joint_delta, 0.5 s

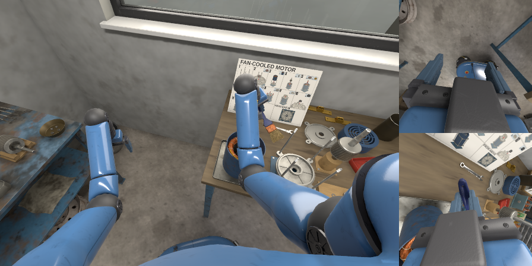R joints 7 29 101 -33 -110 -30, 589 -398 211, 17 -54 -82, 3 -83 56, 17. L joints 4 30 81 0 -111 -4, 600 255 76, 0 0 -100, 0 -100 0, 94. Torso joints 655. Base. Head -13 53. Camera 103 -16 773, 59 -13 -80, -22 -98 0

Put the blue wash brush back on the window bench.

R589572212687545206483 L500500499500500500500 B500500500 E501500
